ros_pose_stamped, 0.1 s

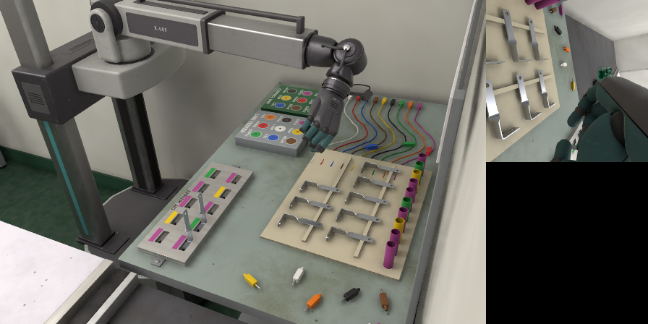R 735 -214 921, -51 -22 -83, 39 -92 1, 4, tips 18 31 104, 18 65 105, 6 36 86, -9 32 79, -18 32 70. Base. Camera 1035 -1060 1517, -40 71 -57, 89 45 -7
pose: {position: {x: 0.7353, y: -0.2145, z: 0.9211}, orientation: {x: 0.938, y: 0.188, z: -0.284, w: 0.061}}
gripper: {position: 0.0045}
thumb: {thumb_x: 0.0177, thumb_y: 0.0311, thumb_z: 0.1041}
index: {index_x: 0.0180, index_y: 0.0647, index_z: 0.1045}
middle: {middle_x: 0.0065, middle_y: 0.0363, middle_z: 0.0865}
ring: {ring_x: -0.0087, ring_y: 0.0317, ring_z: 0.0785}
little: {little_x: -0.0183, little_y: 0.0321, little_z: 0.0703}
base: {forward: 0.0000, left: 0.0000, turn_left: 0.000}

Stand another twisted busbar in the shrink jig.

pose: {position: {x: 0.7353, y: -0.2146, z: 0.8956}, orientation: {x: 0.932, y: 0.188, z: -0.305, w: 0.061}}
gripper: {position: 0.0046}
thumb: {thumb_x: 0.0176, thumb_y: 0.0306, thumb_z: 0.1039}
index: {index_x: 0.0178, index_y: 0.0650, index_z: 0.1044}
middle: {middle_x: 0.0064, middle_y: 0.0365, middle_z: 0.0868}
ring: {ring_x: -0.0085, ring_y: 0.0320, ring_z: 0.0786}
little: {little_x: -0.0181, little_y: 0.0321, little_z: 0.0708}
base: {forward: -0.0001, left: 0.0002, turn_left: 0.000}
